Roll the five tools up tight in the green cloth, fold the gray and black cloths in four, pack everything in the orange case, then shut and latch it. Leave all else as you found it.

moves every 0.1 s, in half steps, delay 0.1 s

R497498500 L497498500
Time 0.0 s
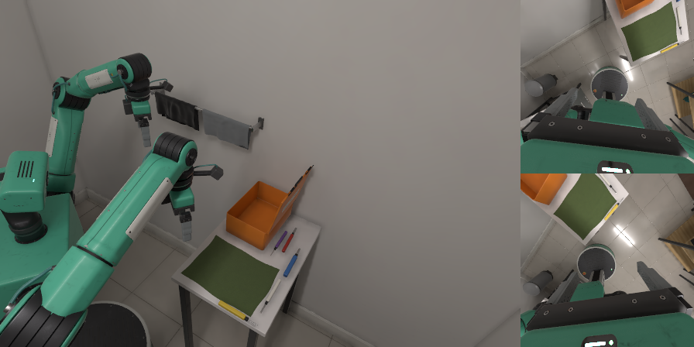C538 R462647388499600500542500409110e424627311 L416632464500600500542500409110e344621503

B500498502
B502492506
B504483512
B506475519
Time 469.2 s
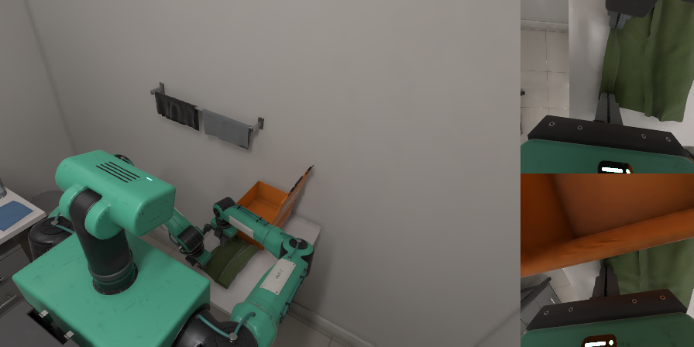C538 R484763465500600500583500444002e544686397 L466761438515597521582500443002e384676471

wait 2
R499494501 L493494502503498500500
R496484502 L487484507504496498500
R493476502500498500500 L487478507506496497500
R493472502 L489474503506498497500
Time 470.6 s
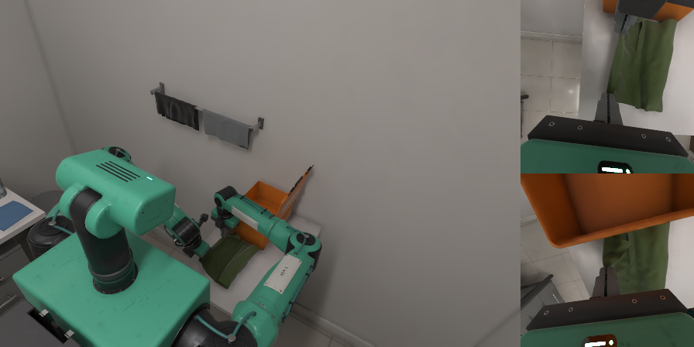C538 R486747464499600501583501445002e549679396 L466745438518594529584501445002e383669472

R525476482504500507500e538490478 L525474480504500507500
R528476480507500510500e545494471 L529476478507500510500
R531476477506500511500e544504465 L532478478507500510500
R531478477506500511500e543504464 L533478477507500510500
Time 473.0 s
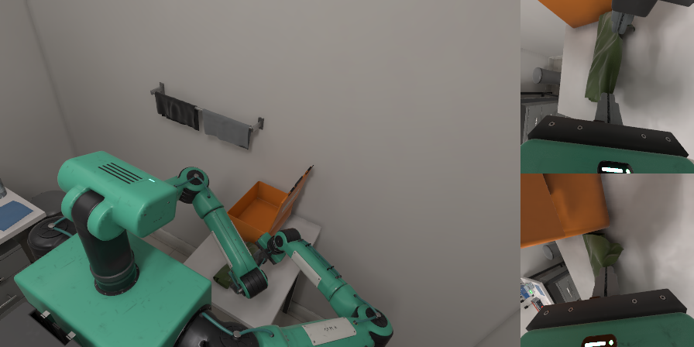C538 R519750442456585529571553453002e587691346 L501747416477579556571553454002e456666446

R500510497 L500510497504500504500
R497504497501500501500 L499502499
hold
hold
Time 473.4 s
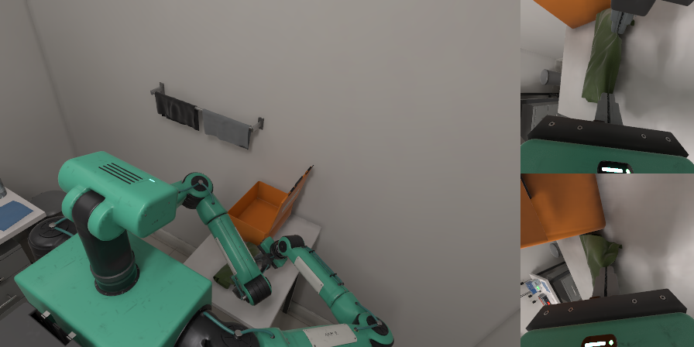C538 R520752442452582531568558455002e587693343 L502750415473577559568558455002e459668443

hold
hold
R497496500 L497500500
R496496502 L494498500
L494498500
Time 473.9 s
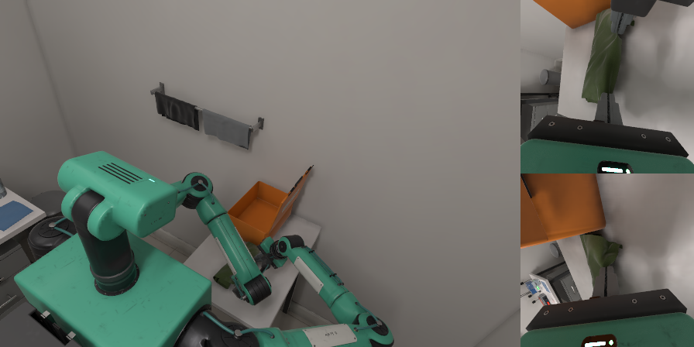C538 R520752442452582531568558455002e587693343 L502750415473577559568558455002e459668443

hold
hold
R500500497 L500500497
R503502497 L503502497
R504502496 L504502496
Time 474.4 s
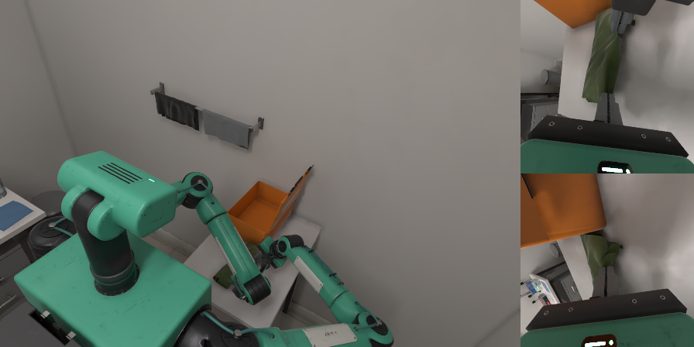C538 R520752442452582531568557455002e587693343 L502750415473577558568558455002e459668443

R504500496 L503500494
R504500496501500501500 L503500494501500501500
R504502496 L503502494
R504502496 L503502494
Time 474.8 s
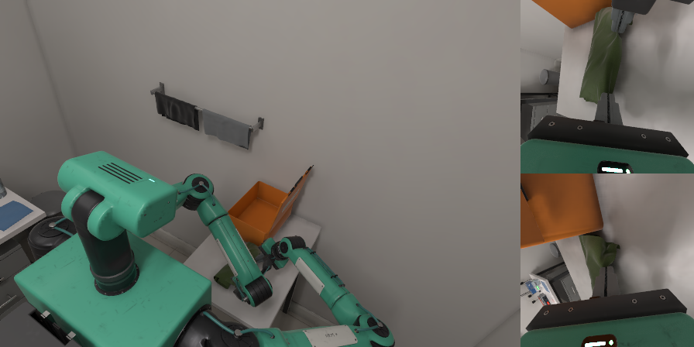C538 R521753441452581532568558455002e588694342 L503751414473576559568558456002e460669442

R503500497 L503502494
R503500497 L503502494499500501500
R503500497 L501500496
R500500497 L500500497
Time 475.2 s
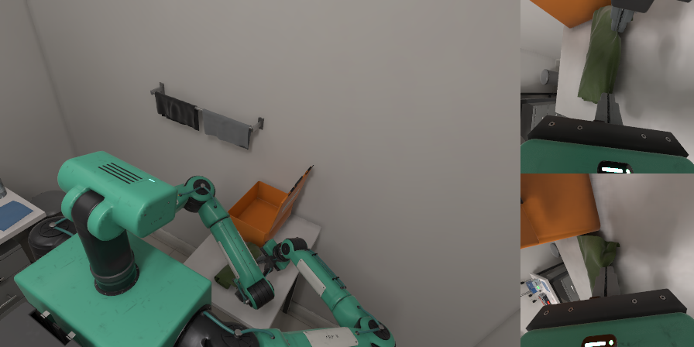C538 R522754441451581532568558455002e588694340 L504752413472576559568559456002e461670440

hold
L499498499
hold
R499498499501500501500
R501500499 L500500497
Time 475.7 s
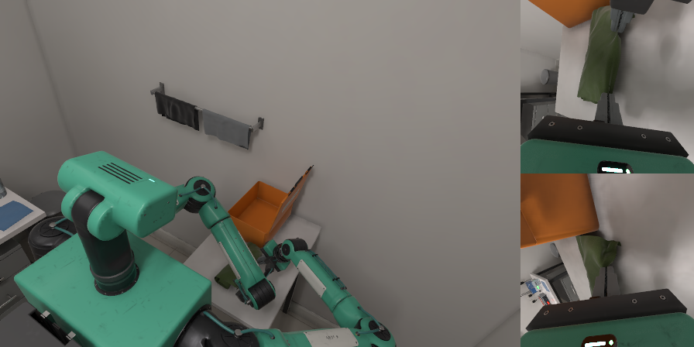C538 R523754440451581532568558455002e588694340 L505752413472576558568559455002e462670440

R503502497 L501502496
R503502497 L503502494
R504502496 L503502494
R504502496 L503502494501500499500
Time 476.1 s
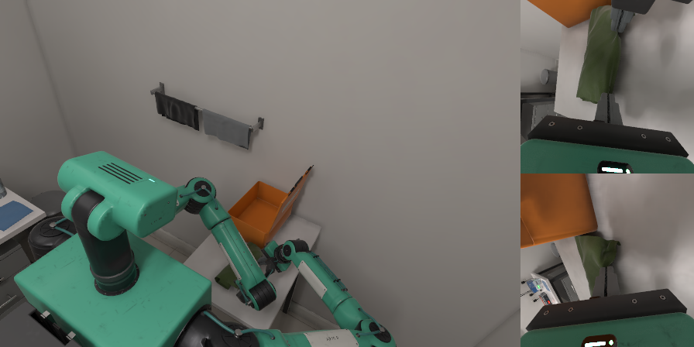C538 R523755440451581532567559456002e588694339 L506753413472576559568559455002e462670439

R503502497 L503502494
R503502497 L503502494
R504502498 L503502494
R501502499
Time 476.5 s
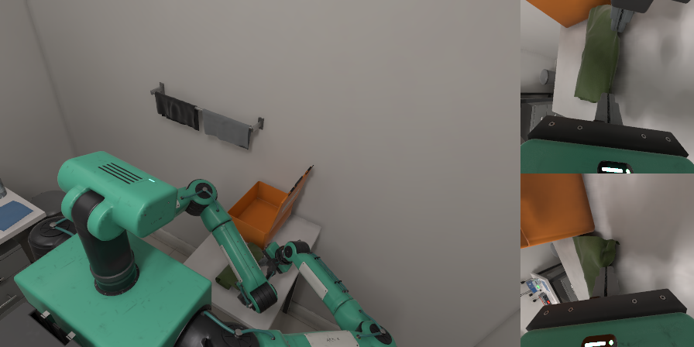C538 R525756439451581532567559456002e588694338 L507753411473576559568559456002e463671438

hold
hold
hold
R497502500 L496504499
R497508500e499498504 L496510499
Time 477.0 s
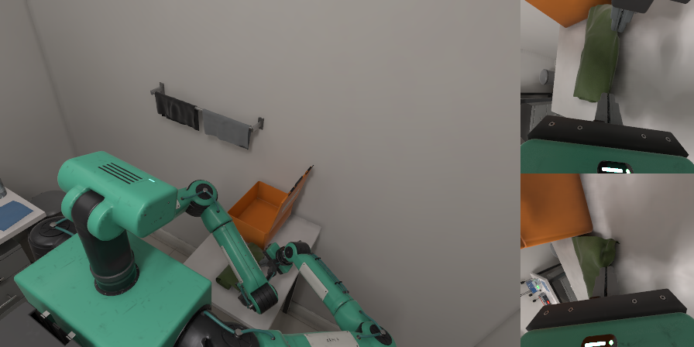C538 R525756439451581532567559456002e588695338 L507754411473576559568559456002e464671437

R497510500 L497512500
R499508501 L497510500
R497510500 L496510499
R497510500 L496510499499500501500
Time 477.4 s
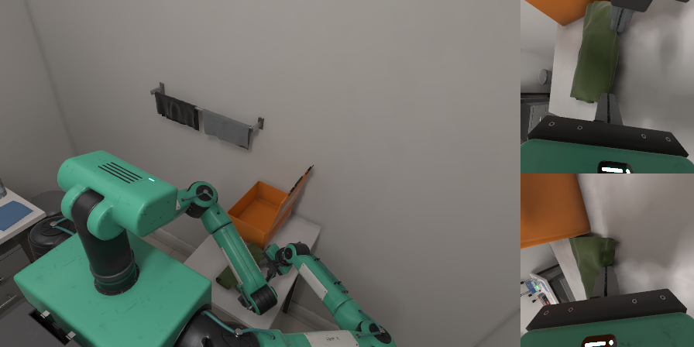C538 R525758439451581532567559456002e588695338 L507756411473576559568559456002e464673437

L497506500
R497500500 L497502500500500500500
hold
hold
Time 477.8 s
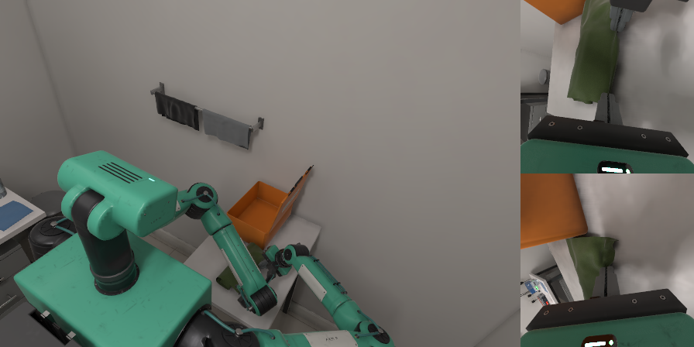C538 R525760439451581532567559456002e588696338 L507758412472576559567559455002e464674437

R499498499501500499512 L497496497500500500512
R499496499
R499496499
hold
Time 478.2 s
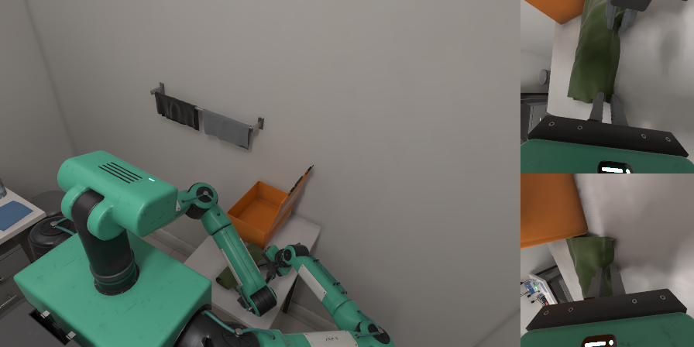C538 R525760439451581533568559456014e588695338 L507758411472576559567559455014e464673437

hold
hold
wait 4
R506496494 L506496494
R514494488 L514494488
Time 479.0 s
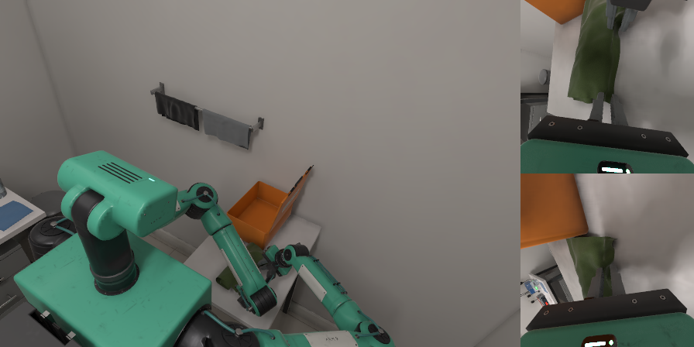C538 R525760439451581533568559456014e588695338 L507758411472576559567559455014e464673437

R517494485 L519494485
R517494485499500501503 L518494487501500499503
R517494485 L517494488
R514492488499500499504 L515492490499500499500
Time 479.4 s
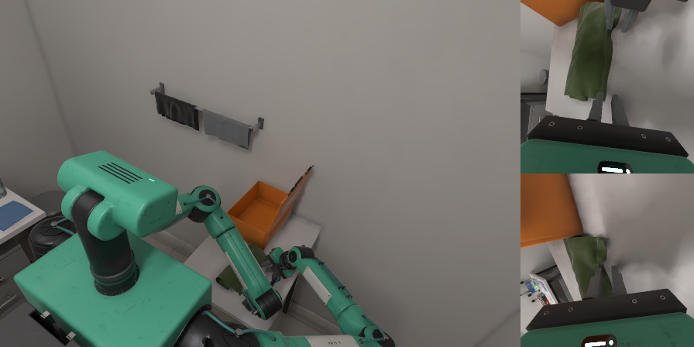C538 R529759436451581532567559455017e589694335 L511757408473576559568559456017e466674433

R507484493497500494500 L507478490493498493500
R501472499496500490504 L497462492490496487500
R497468500494500489500 L493456493488496486500
R496468499493500490505 L493456493488496486503
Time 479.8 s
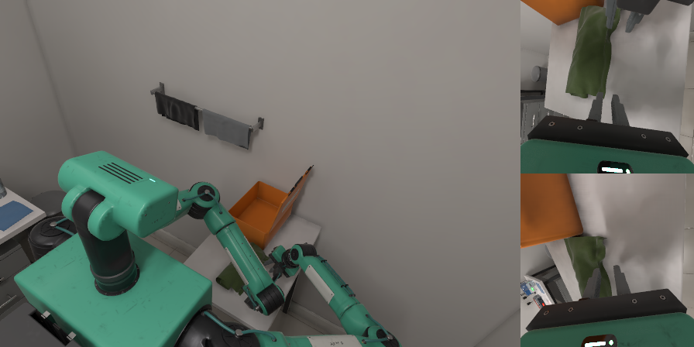C538 R531755435454584530570555454025e590692334 L513751407476580554572552454017e466671435

R499468499493500490500 L496454493488494486500e471488533
R499470499493500490506 L491456495488494486500e472486532
R492478500493500490500e499482524 L473464505488496486500e460482542
R487484502494500489506 L454468517490498487500e442488555
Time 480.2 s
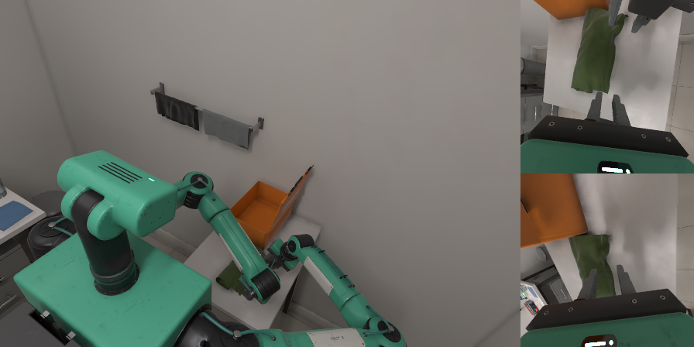C538 R531749435461588526574547451036e591687337 L511742406484587546579540453020e460667442

R486484503494500489500 L445468522488496486500e436484555
R486488500493500490506 L445470522488496486500e433484552
R487486502493500490500 L445470522490496487500e430486550
R487486502494500489506e492488531 L447470521488496489500e422490547
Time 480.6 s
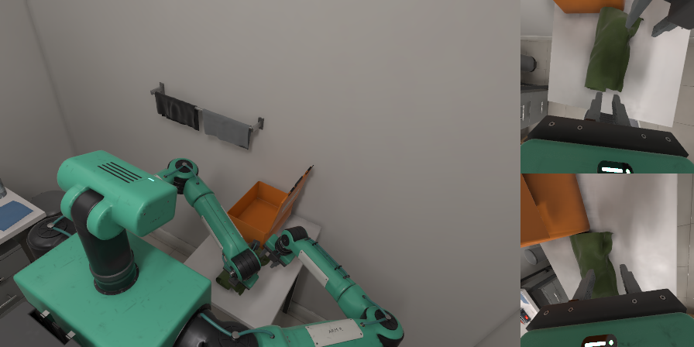C538 R529746436468592521577539449048e590684343 L500735411493592538583527452020e446663454

R486488503494500489500 L447470521488496489500
R486486503493500490506 L445470522490496487500
R486490500493500490500 L445472522490496487500
R486486503496500490504 L447470524488496486500
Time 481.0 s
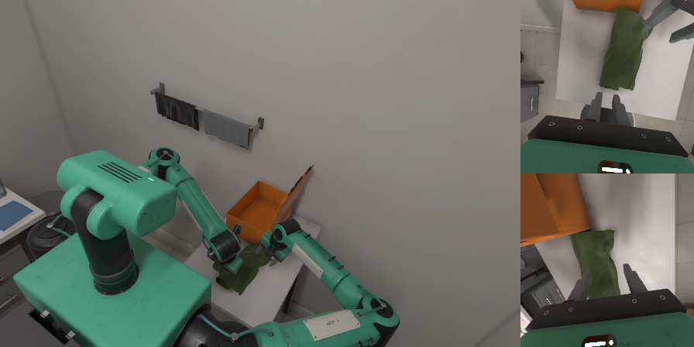C538 R526743436475596516580530447060e589681349 L489729416501595531587514452020e429660464

R475492503493500490500 L443478531490498487500
R463496504491500489504 L436488538493500487500
R459496505493500487500 L434490542494500489500
R459498505493500487504 L436490544494500489500
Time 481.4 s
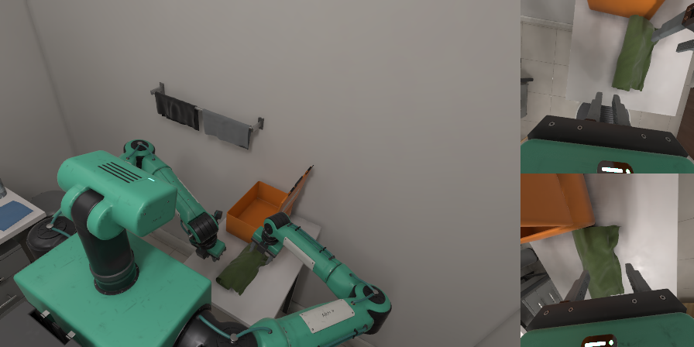C538 R520742437483598511582520446068e586680356 L476725423511596524588502452020e406659471

R460498504494500489500 L436490544494500489500
R460498504494500489504 L436490544494500489500
R460498504491500489500 L436490541493500487500
R460498504491500489504 L437490542493500487500
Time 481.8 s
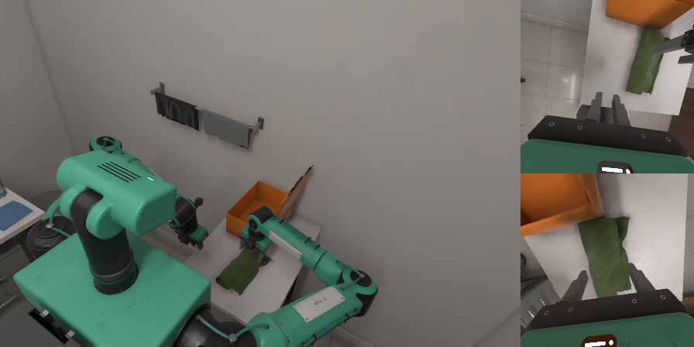C538 R512742439492599506583510445076e580679367 L462723433519596519588492452020e377659472

R462498502494500489500 L437490542494500489500
R465498502494500489500e467490543 L441490538493498490500
R477498500 L465494522
R493498499499500499500 L492498506500500497500
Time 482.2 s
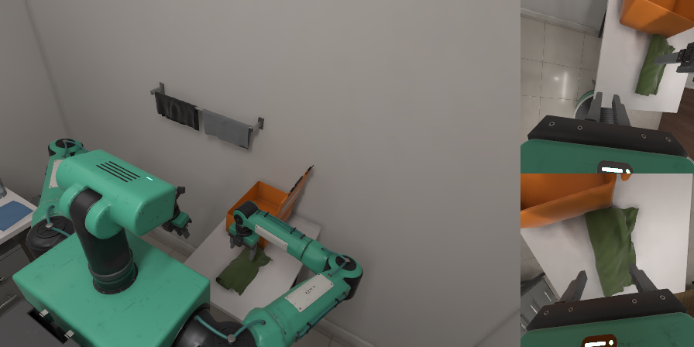C538 R503742440500600500583500445080e572677377 L448721442527595514587482454020e348660464

L504498498
hold
hold
hold
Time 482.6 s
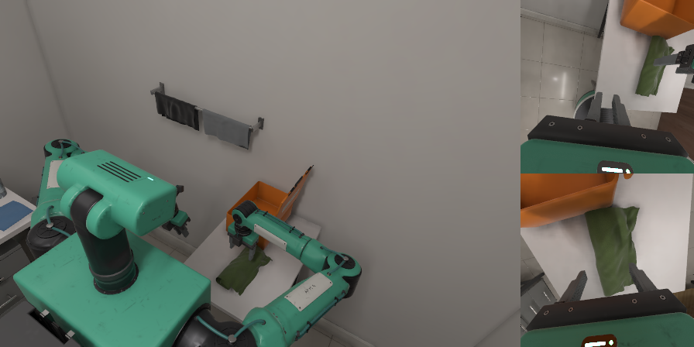C538 R504742440500600500583500445080e572677378 L448721443528595515587482453020e345660463

hold
L501500496
hold
hold
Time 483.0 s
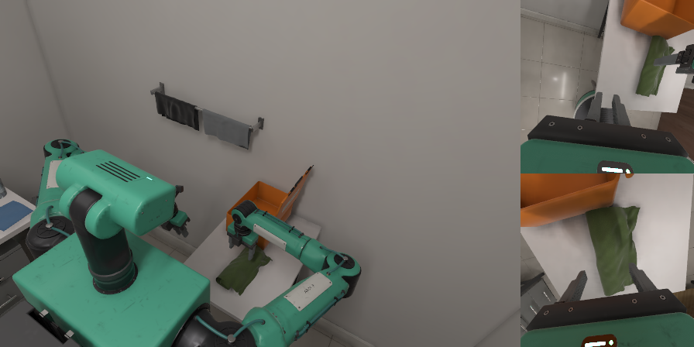C538 R503742440500600500583500445080e572677378 L448721442528595515587482453020e345660463

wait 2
R503500497 L503498497 B500501500
R504500496 L506498494 B500502500
R506498494 L506498494 B500504499
R507498493 L507498493 B500505499
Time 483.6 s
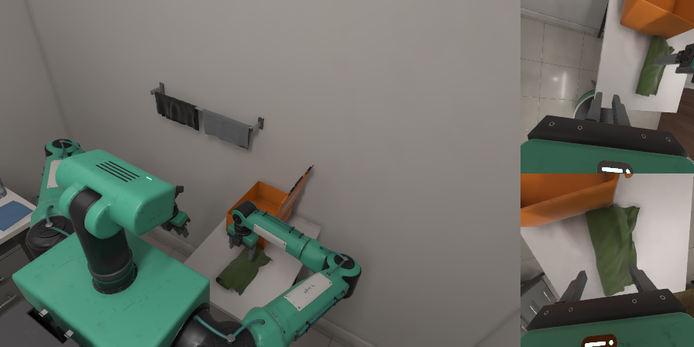C538 R503742440500600500583500445080e571677378 L448721442528595515587482453020e346660463

R508498494 L507498493 B500506499
R510498493 L511498491 B500506500
R513498490500498500500 L513498490 B500507499
R515498490 L513498490 B500509499
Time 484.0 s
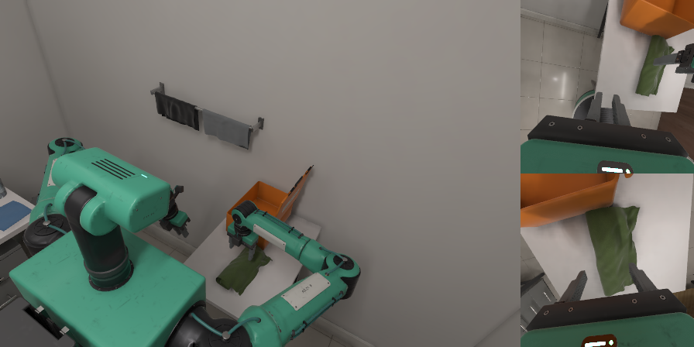C538 R503742440500600500583500445080e571677377 L448721442528595515586482453020e347660466

R515498490 L514498488 B500510499
R515498490 L515498487500498500500e531494511 B500511498
R517498488 L518498487 B500512498
R518500487 L519498485 B501512499
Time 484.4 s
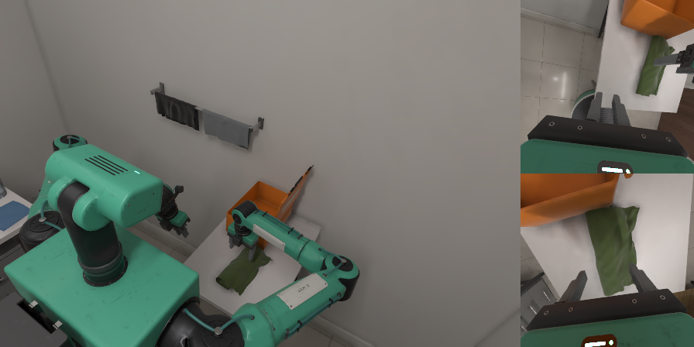C538 R504742440500600500583500445080e570677375 L448721442528595515587482453020e349660470

R520500488 L518500484 B501513499
R521498487 L521500484 B500514498
R522498485500498500500 L521498484 B500514497
R521498484 L521496484501498501500 B500515498
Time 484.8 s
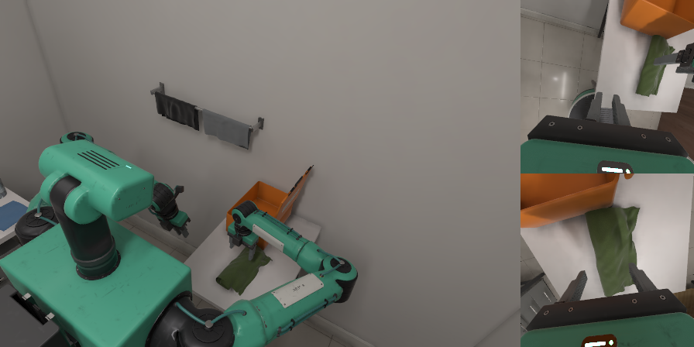C538 R504742440500600500583500445080e568677374 L448721442528595514586482453020e351660476

R524498484 L524498484 B500516498
R525498485 L524500484 B500516498
R522498485 L524500484 B500516498
R524498484500498500500e512492481 L524498481 B500516498
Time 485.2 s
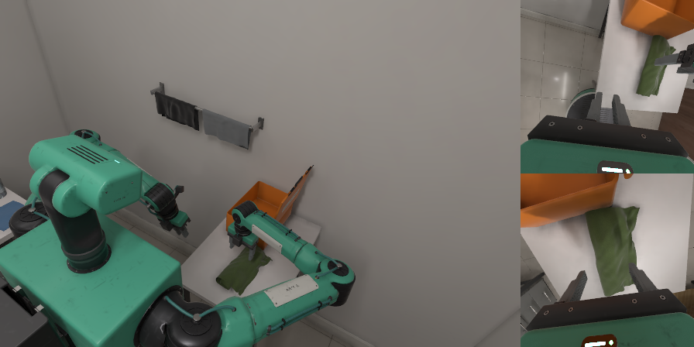C538 R504742440500600500583500445080e565676371 L448721442527595515587483453020e355660482

R524498484e512490481 L524498481 B501517498
R527498484 L525498482500498500500 B501517498
R525500485 L524498484 B500517497
R524498484 L524498481 B500516497
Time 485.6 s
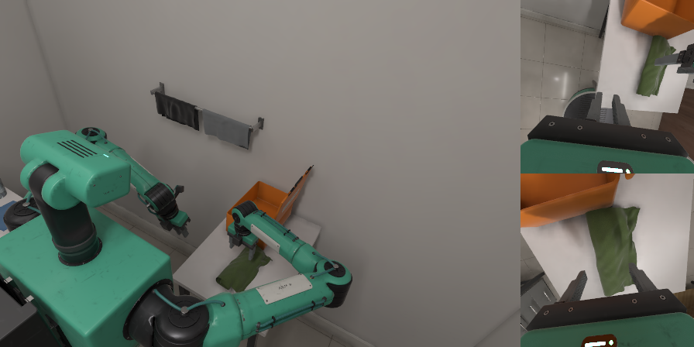C538 R504742440500600500583500445080e562675369 L448721443527595515587483454020e358661487

R522498483500498500500 L524498481 B500516498
R524498484 L525500482e534496502 B500516498
R524498487 L524500484 B500516498
R524498487 L521498484500498500500 B500516498
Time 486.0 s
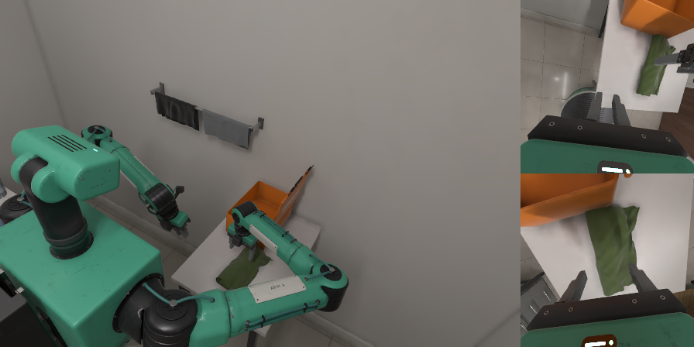C538 R504742440500600500583500445080e559674366 L449721442527595515586483453020e362661491

R522500485 L521498484 B500516498
R519498485 L521498484 B501515498
R518498487501498499500 L519498485 B501514498
R520498488 L518498487 B500513498
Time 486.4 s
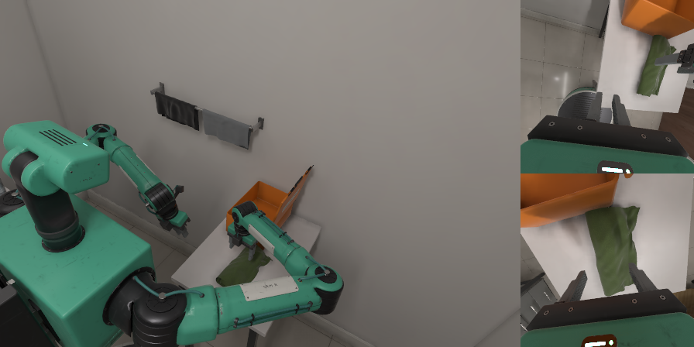C538 R503742440500600500583500445080e555674364 L448721443527595514587483453020e364661495

R518498487 L517498485 B500512498
R515498487 L515498487501498499500 B500512499
R515498490 L515500490 B500511499
R514498491 L513500490 B500510498
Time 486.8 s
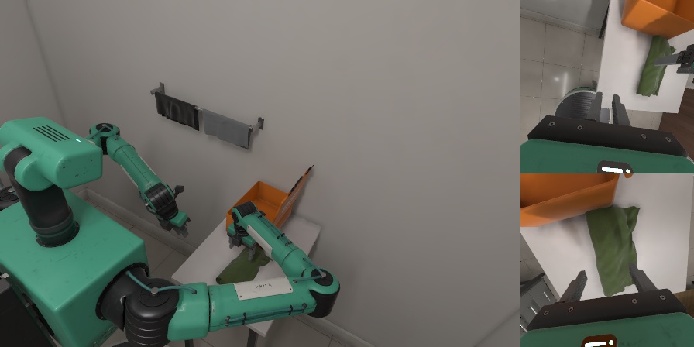C538 R503742440500600500583500445080e552673362 L448721443527595515587483454020e366661497

R513498493 L511498488 B500509499
R511498491 L511498488 B500508499
R510498493 L508498491 B500507499
R508498494500498500500 L508498494 B500506499
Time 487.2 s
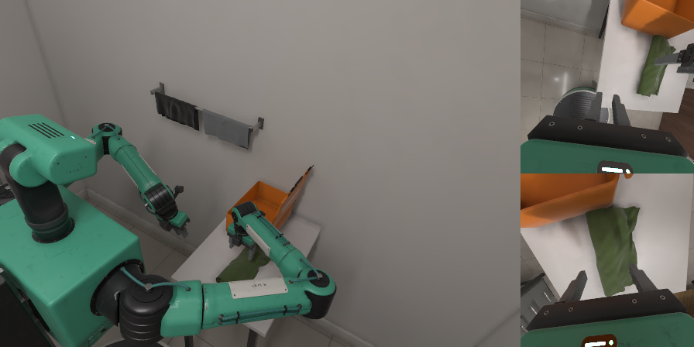C538 R503742440500600500583500444080e549673360 L448721442527595515587482453020e368661499

R504498496 L506498494 B500505499
R504498496 L503500494 B500504499
L501500496 B500503500
R500498497
